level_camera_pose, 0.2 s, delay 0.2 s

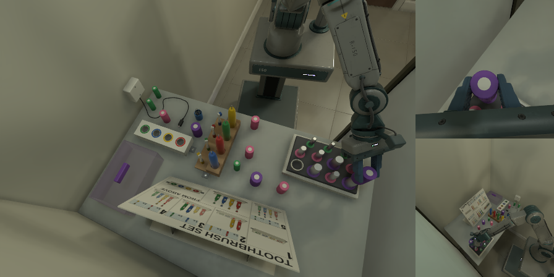R 373 633 163, 19 74 -64, -96 1 -27, 37. Camera 775, -10 90 43, 99 11 0
R593658291519574436404501473037

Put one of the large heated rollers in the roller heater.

R593665291519574436404501473027
